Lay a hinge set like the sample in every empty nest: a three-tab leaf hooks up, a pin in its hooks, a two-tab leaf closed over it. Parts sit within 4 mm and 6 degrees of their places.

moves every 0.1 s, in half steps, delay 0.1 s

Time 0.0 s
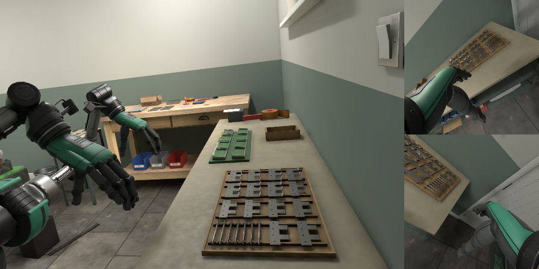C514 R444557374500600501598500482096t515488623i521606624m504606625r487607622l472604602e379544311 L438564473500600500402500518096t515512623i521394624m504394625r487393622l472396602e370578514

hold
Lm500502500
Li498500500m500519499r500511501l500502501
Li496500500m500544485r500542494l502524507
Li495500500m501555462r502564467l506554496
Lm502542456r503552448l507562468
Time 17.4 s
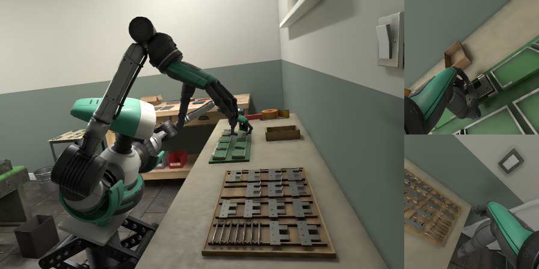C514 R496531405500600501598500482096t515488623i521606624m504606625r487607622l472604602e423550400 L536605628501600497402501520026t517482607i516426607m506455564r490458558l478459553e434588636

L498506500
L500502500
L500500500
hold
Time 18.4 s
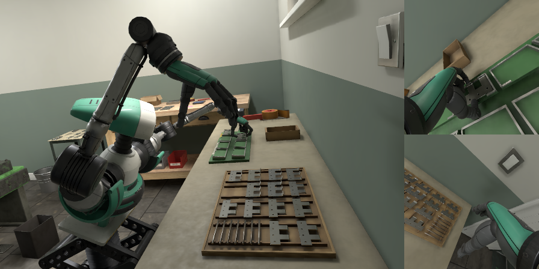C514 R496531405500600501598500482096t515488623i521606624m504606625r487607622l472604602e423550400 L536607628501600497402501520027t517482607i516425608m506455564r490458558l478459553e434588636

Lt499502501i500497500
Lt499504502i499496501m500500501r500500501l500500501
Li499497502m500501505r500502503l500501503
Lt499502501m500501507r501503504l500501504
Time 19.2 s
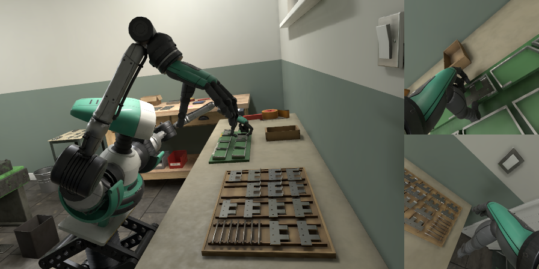C514 R496531405500600501598500482096t515488623i521606624m504606625r487607622l472604602e423550400 L536604628501600496402501520033t515486609i516420610m506456572r490460562l479460557e435588636

L497464475m500500502r500500502l500500501
L496466451r500500502l500500501
L494476425
L493486402r500500502l500501501
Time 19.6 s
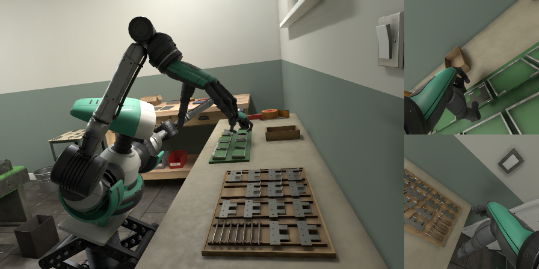C514 R496531405500600501598500482096t515488623i521606624m504606625r487607622l472604602e423550400 L536598618501600497402501520033t515486609i516420610m506456574r490461565l478460558e437586635

L490494390r500499501
L491498386
L491500386500500500500l501500501
L491500386
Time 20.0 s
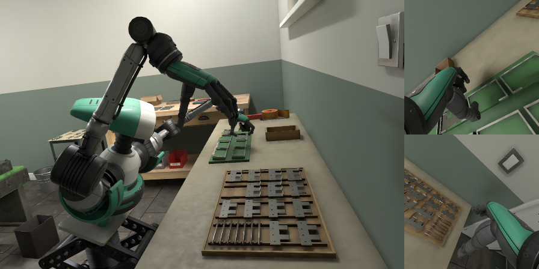C514 R496531405500600501598500482096t515488623i521606624m504606625r487607622l472604602e423550400 L534597594501600497402502519033t515486609i516420610m506456574r490460566l478461559e441585634

L490502388
L490500388e543482481
L491500386500500498500e547476476
L489498386e550474472
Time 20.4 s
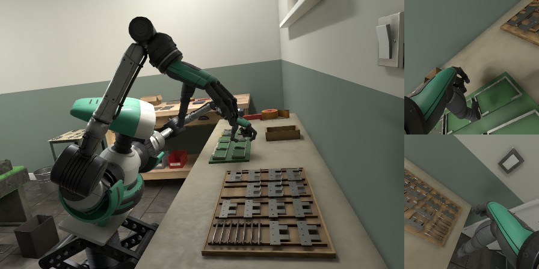C514 R496531405500600501598500482096t515488623i521606624m504606625r487607622l472604602e423550400 L533597570502600498402502519033t515486609i516420610m506456574r490460566l479461560e450581630

L488502388e557476463
L492500388e560476457
L492500388e561474449
L490498388500500498500e562472443
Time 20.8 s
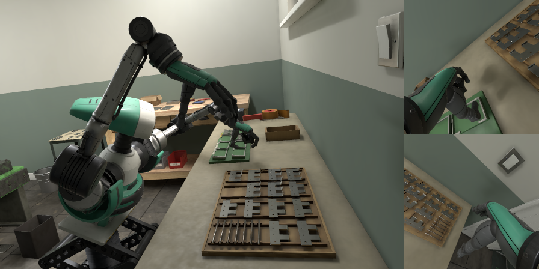C514 R496532405500600501598500482096t515488623i521606624m504606625r487607622l472604602e423550400 L532597546502600498402502519033t515486609i516420610m506456574r490460566l479461560e463576621

L490500388e561472435
L490500388e556472425
L490500388e553470420
L492500388500500498500e547472415
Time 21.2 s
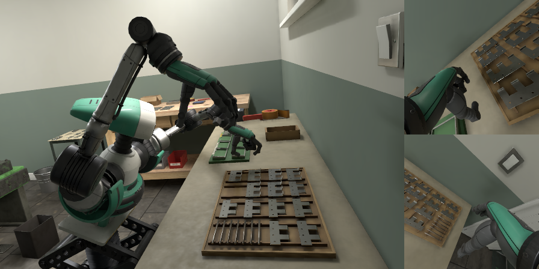C514 R496531405500600501598500482096t515488623i521606624m504606625r487607622l472604602e423550400 L530597525503600498402503519033t515486609i516420610m506456574r490460566l479461560e472572610

L492498388e544476407
L491500386e539480404
L491500386e531482399
L490500388500498498500e524484396
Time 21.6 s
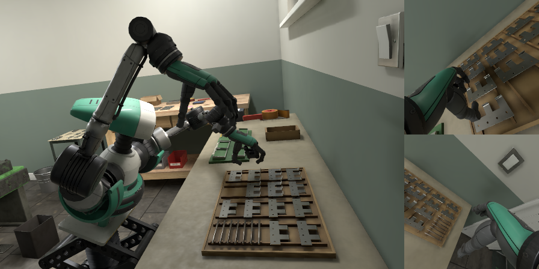C514 R496531405500600501598500482096t515488623i521606624m504606625r487607622l472604602e423550400 L529597500503600499402503519033t515486609i516420610m506456574r490460566l479461560e482566591

L491504396e517490403
L494510406e509494414
L494516425e505500430
L495522443e503506448
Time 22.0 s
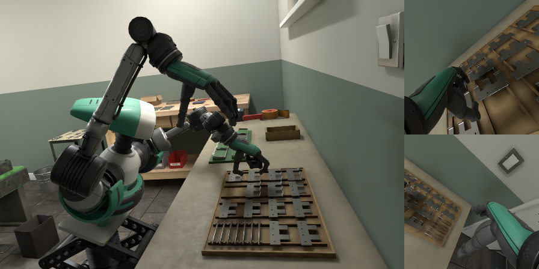C514 R496531405500600501598500482096t515488623i521606624m504606625r487607622l472604602e423550400 L527599477504600500402504518033t515486609i516420610m506456574r490460566l479461560e486564566

L497522461
L497516475500500498500
L498510488
hold
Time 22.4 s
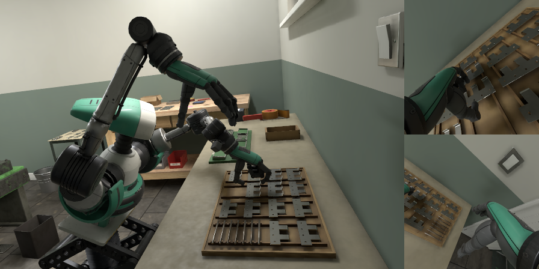C514 R496531405500600501598500482096t515488623i521606624m504606625r487607622l472604602e423550400 L527603471504600500402504518033t515486609i516420610m506456574r490460566l479461560e486565561

hold
hold
L500510500
L502522498
L502524500
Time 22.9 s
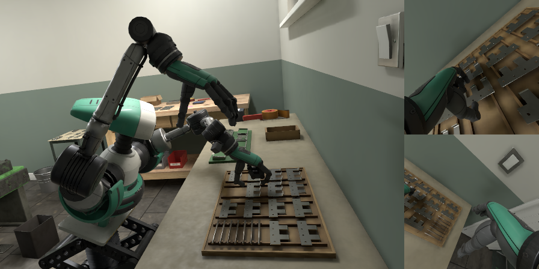C514 R496531405500600501598500482096t515488623i521606624m504606625r487607622l472604602e423550400 L527605471504600500402504518033t515486609i516420610m506456574r490460566l479461560e487566560

L500518500498500500500
L500510500
L500506500
hold
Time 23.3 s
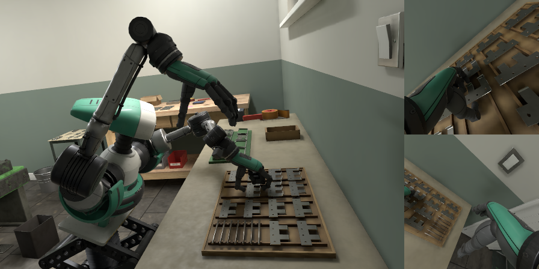C514 R496531405500600501598500482096t515488623i521606624m504606625r487607622l472604602e423550400 L528608471505600499402505518033t515486609i516420610m506456574r490460566l479461560e487567561

hold
L498500502
hold
hold
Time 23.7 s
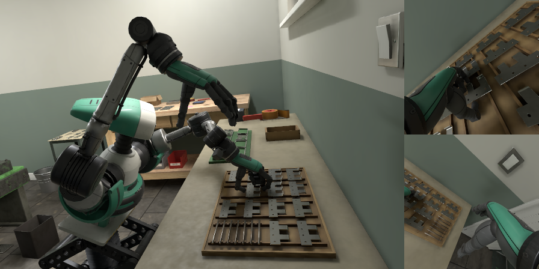C514 R496531405500600501598500482096t515488623i521606624m504606625r487607622l472604602e423550400 L528609471505600499402505518033t515486609i516420610m506456574r490460566l479461560e487568561

L500498500t501498498i501503498
Lt501496497i501505498
Lt501495497
Lt500496499i500504500
Lt500499499i500501499
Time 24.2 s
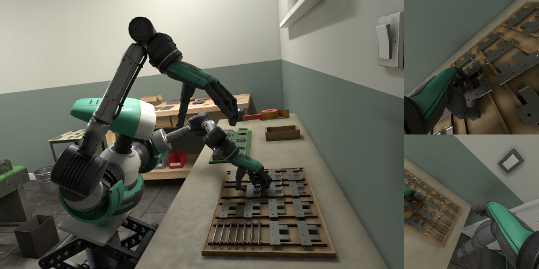C514 R496531405500600501598500482096t515488623i521606624m504606625r487607622l472604602e423550400 L528609471505600499402505518027t516482607i516424608m506456574r490460566l479461560e487568561

Lt500498500i500504499m500500499r500500499l500500499
Lt500496499i500505498m500500497r500500497l500500497
L500494500i501505499
L500486500m500500497r500500497
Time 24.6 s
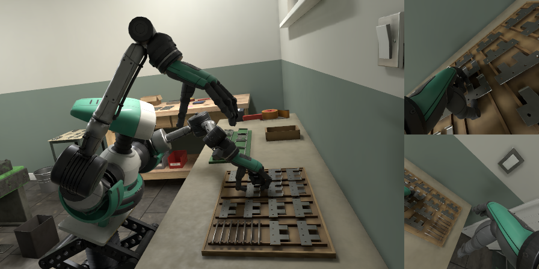C514 R496531405500600501598500482096t515488623i521606624m504606625r487607622l472604602e423550400 L528608471504600499402505518026t516481606i516426608m506456571r490460563l479461557e487568561

L499474504m500500497r500500497l501500498
L499464510m500500497l501499498
L498460530m500500497r500500497l500499498e494480528
L495462554m500500497l500500498e495480552
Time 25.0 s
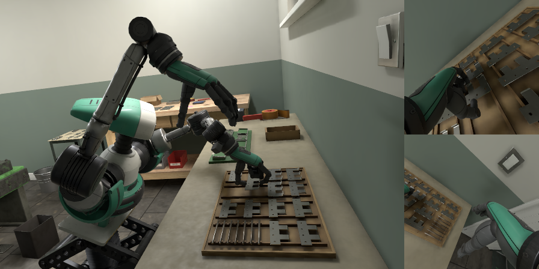C514 R496531405500600501598500482096t515488623i521606624m504606625r487607622l472604602e423550400 L527602474505600499402505518025t516481607i517426608m506456568r491460560l479460555e486565563

L493474582e494490580
L493486600m500499498r499499498l500499498e491504598
L494492608e485510603
L492498610e478516604
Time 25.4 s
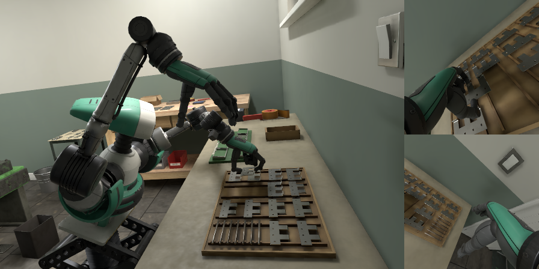C514 R496531405500600501598500482096t515488623i521606624m504606625r487607622l472604602e423550400 L526598490505600498402505518025t516481607i517426608m506456565r490459558l479459553e485564577

L492498608e471516599
L492498608500502502500m500500499r500499499e461516598
L492498610e456520593
L494500610e450526588
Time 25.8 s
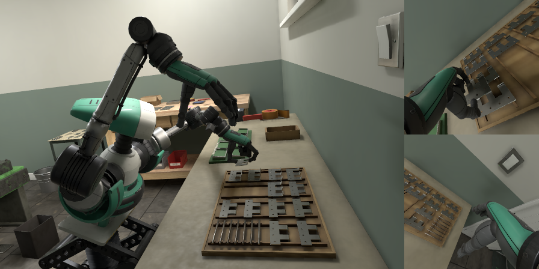C514 R496531405500600501598500482096t515488623i521606624m504606625r487607622l472604602e423550400 L524598513505600498402505519026t516481607i517426608m506455565r490459557l478459552e479567598

L494498608e443526585
L492500608500500502500e437528579
L494498606
L494498606
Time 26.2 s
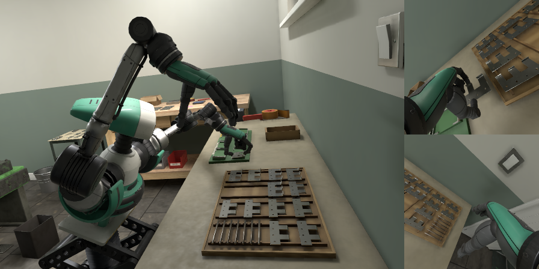C514 R496531405500600501598500482096t515488623i521606624m504606625r487607622l472604602e423550400 L523598536504600497402504519026t516481607i517426608m506455564r490458557l478459552e466573617

L494498608
L494498608
L494498608500500502500
L492498606
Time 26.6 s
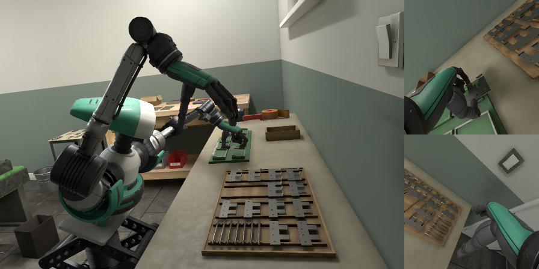C514 R496531405500600501598500482096t515488623i521606624m504606625r487607622l472604602e423550400 L521598560504600497402504519026t516481607i517426608m506455564r490458557l478459552e450581630

L494498608
L494498608
L494498608500500502500
L494498606e450524514
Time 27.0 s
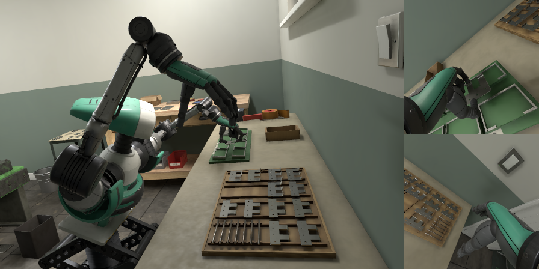C514 R496531405500600501598500482096t515488623i521606624m504606625r487607622l472604602e423550400 L519598583503600497402503519026t516481607i517426608m506455564r490458557l478459552e435586636

L494496608e457524508
L494498608e463522507
L494498608e467518504
L494498606
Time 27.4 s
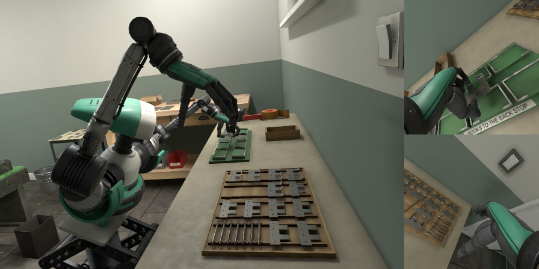C514 R496531405500600501598500482096t515488623i521606624m504606625r487607622l472604602e423550400 L517598608502600496402503519026t516481607i517426608m506455564r490458557l478459552e423592638

L494502596
L495508582
L495512566500500502500
L497514552
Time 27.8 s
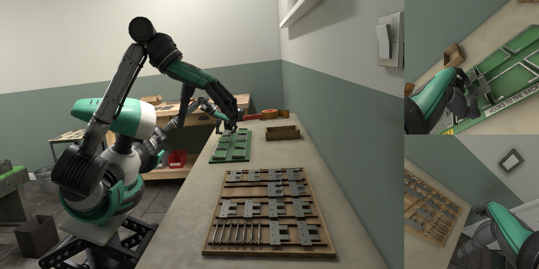C514 R496531405500600501598500482096t515488623i521606624m504606625r487607622l472604602e423550400 L516600625502600496402502519026t516481607i517426608m506455564r490458557l478459552e420594638

L498512534
L499508520
L499504508
hold
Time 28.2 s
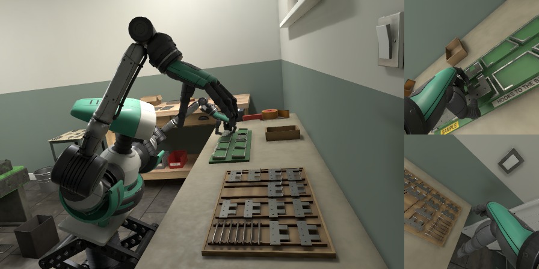C514 R496531405500600501598500482096t515488623i521606624m504606625r487607622l472604602e423550400 L515602632501600496402502519026t516481607i517426608m506455564r490458557l478459552e418594638

Lt501497499i500504499
hold
hold
L500498500
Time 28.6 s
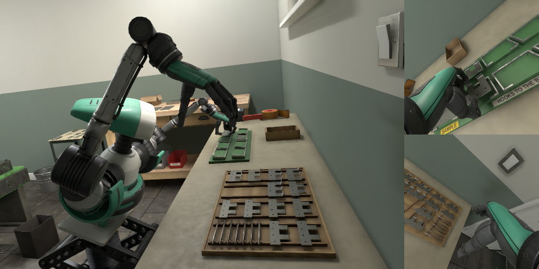C514 R496531405500600501598500482096t515488623i521606624m504606625r487607622l472604602e423550400 L515602632501600496402502519026t517481607i516426608m506455564r490458557l478459552e418594638

L498502498508498499500
L496510498521494497500e492506501
L496514498523494497500e490508501
L496514498e492506501
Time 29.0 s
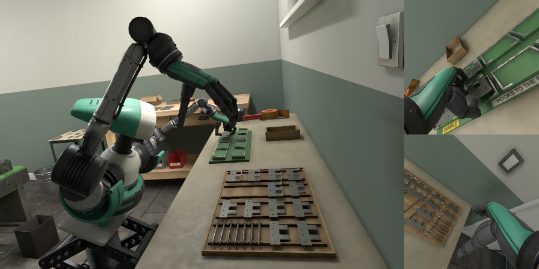C514 R496531405500600501598500482096t515488623i521606624m504606625r487607622l472604602e423551400 L515604632502600507401501517026t517481607i516426608m506455564r490458557l478459552e417595638

L498510498e494504499
L500508500
L500506500
L500504500
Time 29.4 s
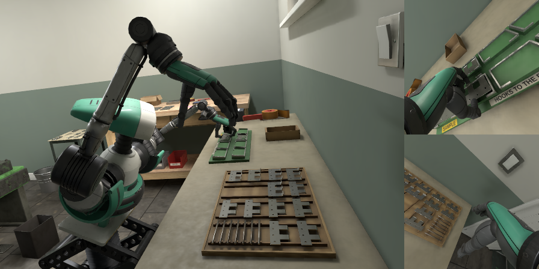C514 R496531405500600501598500482096t515488623i521606624m504606625r487607622l472604602e423550400 L515606631502600508401501516026t517481607i516426608m506455564r490458557l478459552e416595638

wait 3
Li500503499
Lt500499500i500501500
Lt500501500i500499500
Li500499500
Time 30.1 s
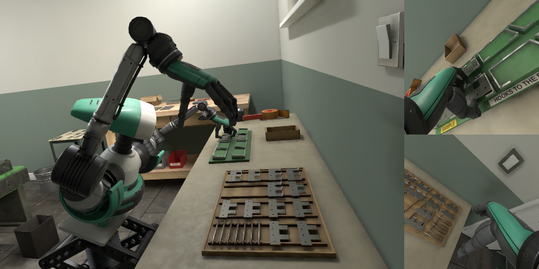C514 R496531405500600501598500482096t515488623i521606624m504606625r487607622l472604602e423550400 L515607631502600508401501516026t517481607i516426608m506455564r490458557l478459552e415596638

Lt499502500i500498500
Lt499503501i500497500
Lt499504502i499496502m500501504r500500502l500501502
Lm500500506r500503503l500500503
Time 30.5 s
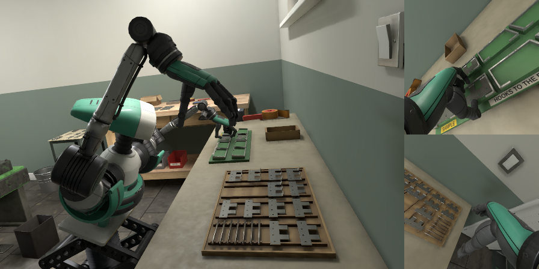C514 R496531405500600501598500482096t515488623i521606624m504606625r487607622l472604602e423550400 L515606631502600508401501516030t516484607i516423608m506455564r490458557l478459552e416595638

Lm500500506r500501506l500500504
L500494500m500500506r500500504l500500503
L500484500m500501504r500500503
L501472496t499500500m500501503r500500502l500500502
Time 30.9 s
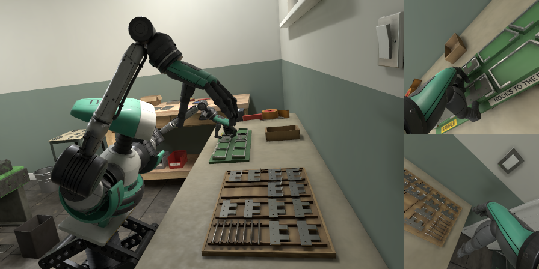C514 R496531405500600501598500482096t515488623i521606624m504606625r487607622l472604602e423550400 L515606631502600508401501516033t516486609i515421610m506456571r490460562l478459556e416595638

L500466488r500500502l500500501
L498466467r500500502
L497472443r500500502l501501501
L499480415
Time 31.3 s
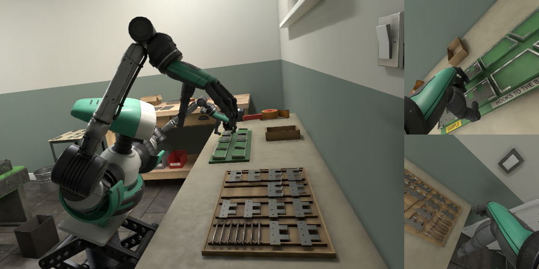C514 R496531405500600501598500482096t515488623i521606624m504606625r487607622l472604602e423550400 L515599627502600508401501516033t515486609i515421610m506457574r490460565l478459558e419593638

L499490399498500500500
L498496391l500501501
L496500391
L496500391496502499500
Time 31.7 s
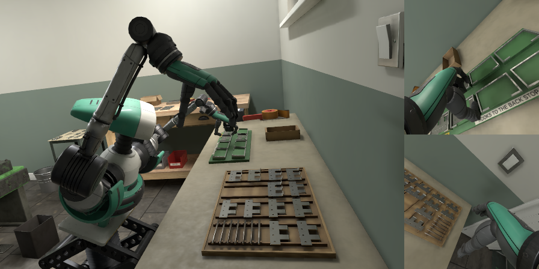C514 R496531405500600501598500482096t515488623i521606624m504606625r487607622l472604602e423550400 L515597605503600508401502516033t515486609i515421610m506457574r490460566l479461559e425590638

L498500391
L498500391
L498500391498500500500
L498500393496500499500
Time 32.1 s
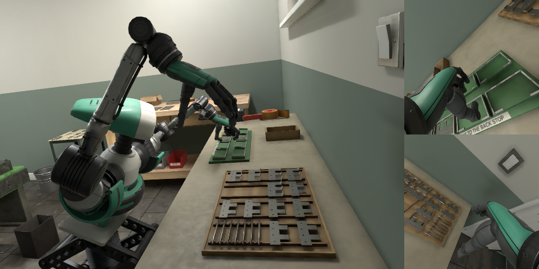C514 R496531405500600501598500482096t515488623i521606624m504606625r487607622l472604602e423550400 L515597582503600506401502517033t515486609i515421610m506457574r490460566l478461560e436586636

L498500393496502499500e566472472
Re496496499 L498500391e569464469
L498500391498500500500
L498502393496500499500
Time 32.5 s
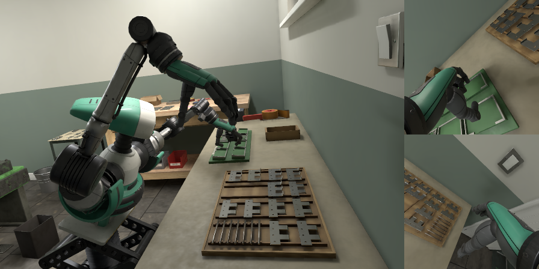C514 R496531405500600501598500482096t515488623i521606624m504606625r487607622l472604602e422550400 L516597561504600504402503518033t515486609i515421610m506457574r490460566l478461560e447581631

L500500393
L498500393e570466441
L496500393496502499500e568466428
L498500391e562466423
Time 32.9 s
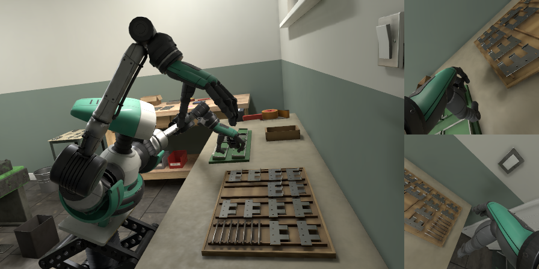C514 R496531405500600501598500482096t515488623i521606624m504606625r487607622l472604602e422550400 L516597535504600503402503518033t515486609i515421610m506457574r490460566l478461560e467572616

L499502395
L498506405
L496516419496500498500
L498522437
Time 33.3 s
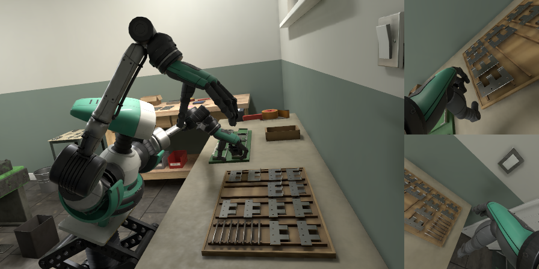C514 R496531405500600501598500482096t515488623i521606624m504606625r487607622l472604602e422550400 L516599514504600502402504518033t515486609i515421610m506457574r490460566l478461560e478568600

L500522454496500499500
L500518472
L498514484e505500491
L499508494e500496498
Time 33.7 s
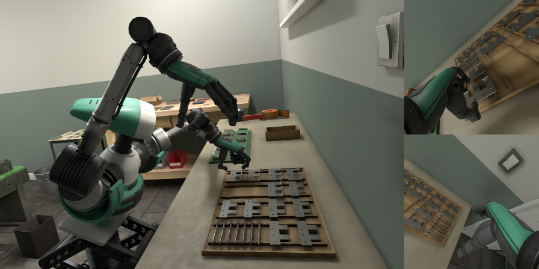C514 R496531405500600501598500482096t515488623i521606624m504606625r487607622l472604602e423550400 L516603505505600500402505518033t515486609i515421610m506457574r490460566l478461560e481569594

hold
hold
hold
L500510500
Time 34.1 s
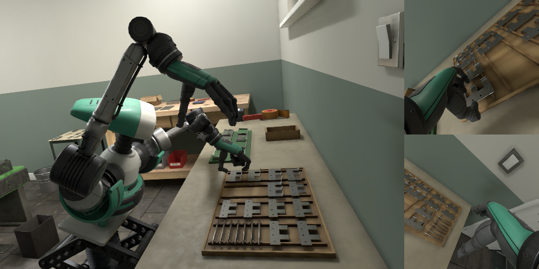C514 R496531405500600501598500482096t515488623i521606624m504606625r487607622l472604602e423550400 L516604504505600500402505518033t515486609i515421610m506457574r490460566l478461560e481568594

L502520500
L502522502
L502516502
L500510500
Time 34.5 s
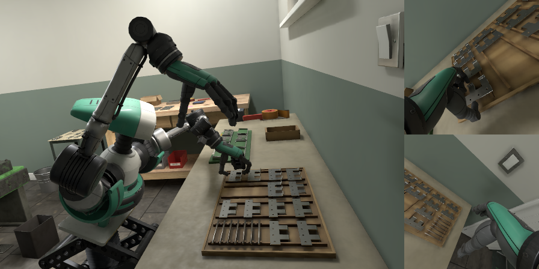C514 R496531405500600501598500482096t515488623i521606624m504606625r487607622l472604602e423550400 L516608504505600500402505518033t515486609i515421610m506457574r490460566l478461560e481570594

L498506500
hold
L500500500
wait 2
Lt501497498i501502498
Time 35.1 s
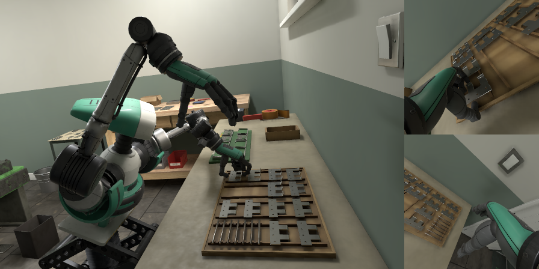C514 R496531405500600501598500482096t515488623i521606624m504606625r487607622l472604602e423550400 L516609504505600500402505518033t515486609i515421610m506457574r490460566l478461560e482570594

Lt501495498i501505498
Lt501495498
Li500504499
Lt500499499i500501499
Lt500497499i500503499m500500499r500500498l501500499
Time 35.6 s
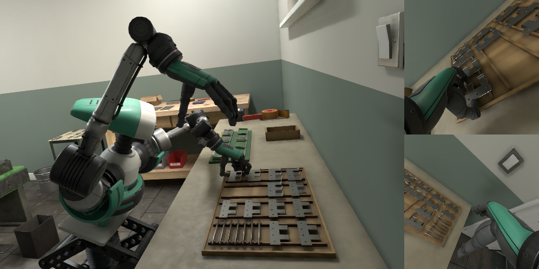C514 R496531405500600501598500482096t515488623i521606624m504606625r487607622l472604602e423550400 L516609504505600500402505518026t516482607i516424608m506457574r490460566l478461560e482570594

L500498500t500496499i500504499m500500497r500500497l501500497
L500492500
L500484502m500500497r500500497l501500497
L499472504m500500497r500500497l501500498
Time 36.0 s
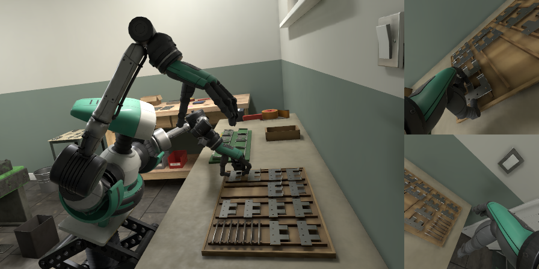C514 R496531405500600501598500482096t515488623i521606624m504606625r487607622l472604602e423550400 L516608504505600500402505518025t516481606i516425607m506457572r490460564l479461557e482570594

L501464510t500496499m500500497l500500498
L506462531m500500497r500500497l500500498
L509466556502500500500e474494545
L514476582i501504499m500500497r500499498l500499498e463504566
